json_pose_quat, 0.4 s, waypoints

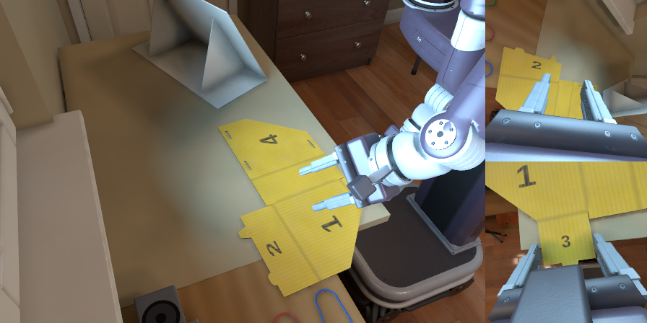R 343 99 18, 57 3 -82, 6 -100 0, 86. L 571 205 211, 49 -48 -72, 5 -82 57, 50. Base. Camera 836 564 729, -25 -64 -73, -93 36 0
{"right": {"position": [0.343, 0.099, 0.018], "rotation": [0.008, -0.955, -0.029, -0.297], "gripper": 0.086}, "left": {"position": [0.571, 0.205, 0.211], "rotation": [0.285, 0.923, 0.098, 0.237], "gripper": 0.050}, "base": [0.000, 0.000, 0.000]}

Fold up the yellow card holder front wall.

{"right": {"position": [0.337, 0.099, 0.018], "rotation": [0.007, -0.955, -0.029, -0.295], "gripper": 0.080}}
